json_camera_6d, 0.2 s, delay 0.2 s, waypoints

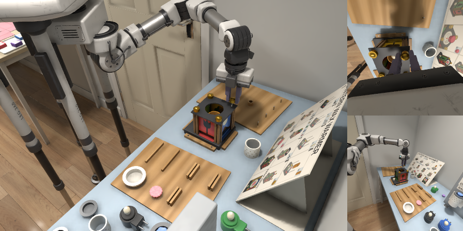R 206 -59 928, 8 75 66, 88 26 -40, 22. Base. Camera 754, -8 -74 -66
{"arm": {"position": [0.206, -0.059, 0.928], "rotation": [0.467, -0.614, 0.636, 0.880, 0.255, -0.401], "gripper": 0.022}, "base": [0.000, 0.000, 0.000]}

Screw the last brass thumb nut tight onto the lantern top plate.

{"arm": {"position": [0.206, -0.053, 0.933], "rotation": [0.252, -0.658, 0.710, 0.964, 0.108, -0.242], "gripper": 0.000}, "base": [0.000, 0.000, 0.000]}
